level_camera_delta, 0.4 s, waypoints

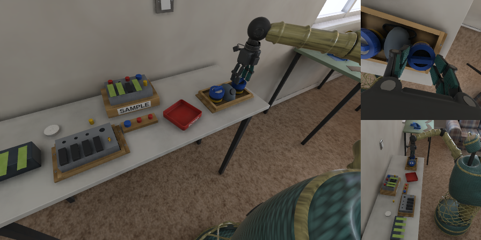R 329 473 748, -1 100 0, 88 1 47, 61. Base. Camera 568, 4 73 68, 100 -5 0

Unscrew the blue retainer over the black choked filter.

R500500500500595500488
